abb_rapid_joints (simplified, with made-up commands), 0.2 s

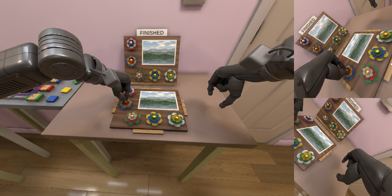R joints 128 59 -78 121 -94 86 -130, 492 -201 939, 0 0 -100, 97 24 0, 25, tips 15 19 124, 15 75 126, 6 43 74, -10 40 66, -21 39 60. L joints 123 47 -82 117 82 -72 43, 521 105 901, 4 -2 -100, -86 51 -4, 0, tips 15 -40 124, 17 -51 126, 6 -44 69, -10 -41 61, -22 -40 55. Torso joints 103. Base. Head 3 26. Camera 239 4 1169, 73 5 -68, 5 -100 -2
T_ROB_R: MoveAbsJ [128.0,59.1,-78.0,121.2,-93.8,85.6,-130.0], v10, fine, tool0;
T_ROB_R: g_MoveTo 25.5;
T_ROB_R: Set_thumb [15.1,18.8,124.2];
T_ROB_R: Set_index [15.2,75.1,125.6];
T_ROB_R: Set_middle [6.1,43.4,74.1];
T_ROB_R: Set_ring [-9.9,40.4,66.5];
T_ROB_R: Set_little [-20.9,39.3,59.9];
T_ROB_L: MoveAbsJ [122.8,47.3,-82.3,117.1,82.0,-72.4,42.8], v10, fine, tool0;
T_ROB_L: g_MoveTo 0.0;
T_ROB_L: Set_thumb [14.9,-40.1,124.3];
T_ROB_L: Set_index [17.0,-51.5,125.7];
T_ROB_L: Set_middle [6.4,-43.8,68.6];
T_ROB_L: Set_ring [-10.0,-40.6,61.3];
T_ROB_L: Set_little [-21.5,-40.0,55.1];
Set_torso [103.2];
Set_base [0.0,0.0,0.0];
Set_head [2.9,25.7];

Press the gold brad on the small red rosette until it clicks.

T_ROB_R: MoveAbsJ [127.9,59.1,-78.0,121.2,-93.9,85.6,-130.0], v10, fine, tool0;
T_ROB_R: g_MoveTo 25.2;
T_ROB_R: Set_thumb [15.2,18.9,124.3];
T_ROB_R: Set_middle [5.9,43.3,73.4];
T_ROB_R: Set_ring [-9.9,40.5,66.2];
T_ROB_R: Set_little [-21.4,39.3,60.3];
T_ROB_L: MoveAbsJ [122.2,47.3,-82.5,117.3,81.3,-72.0,42.9], v20, fine, tool0;
T_ROB_L: Set_thumb [15.1,-44.8,122.8];
T_ROB_L: Set_index [17.7,-46.5,124.0];
T_ROB_L: Set_middle [6.4,-43.8,68.4];
T_ROB_L: Set_ring [-10.0,-41.5,60.5];
T_ROB_L: Set_little [-21.2,-40.0,55.0];
Set_base [0.1,0.0,0.0];
Set_head [3.0,25.7];
